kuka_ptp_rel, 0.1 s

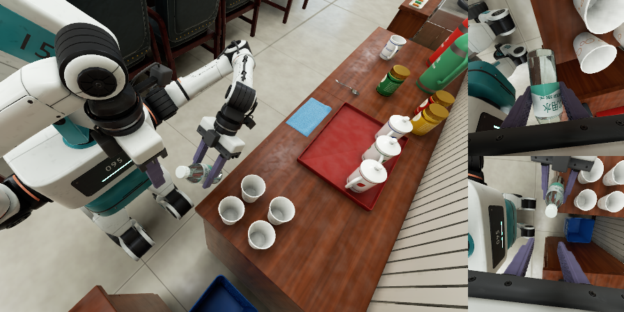R joints 153 -1 -100 59 -29 112 161, 310 31 1090, 0 0 -100, 100 -7 0, 50. L joints 138 66 -106 119 140 -76 -43, 330 146 923, 0 -57 -82, 99 -12 8, 54. Torso joints 123. Camera 555 -37 1513, -29 44 -85, 75 65 8

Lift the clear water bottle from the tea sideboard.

R: PTP_REL {A1 0.04, A2 -0.08, A3 0.02, A4 -0.26, A5 0.01, A6 0.18, A7 -0.06}
R: GRIP(49.5)
L: PTP_REL {A1 -1.01, A2 0.67, A3 0.13, A4 1.37, A5 1.60, A6 4.07, A7 0.18}
L: GRIP(49.4)
SET_torso({t1 -0.9})
